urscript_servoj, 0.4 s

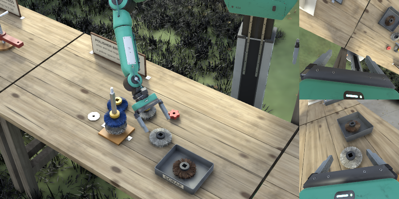R joints 33 60 -74 85 -42 21 -91, 549 -313 82, 43 66 -62, 84 -54 0, 110. L joints 96 57 -84 122 99 -98 66, 475 249 486, 0 0 -100, 0 -100 0, 110. Torso joints 855. Camera 1862 149 1518, -69 -26 -68, -32 95 -3
servoj([0.5751, 1.0415, -1.2932, 1.4904, -0.7371, 0.3724, -1.5949]) # right
rq_move(0) # right
servoj([1.6800, 0.9983, -1.4630, 2.1304, 1.7271, -1.7074, 1.1462]) # left
rq_move(0) # left
set_torso([0.855])

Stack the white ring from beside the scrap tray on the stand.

servoj([0.5507, 0.9391, -1.2757, 1.3679, -0.7150, 0.3879, -1.6629]) # right
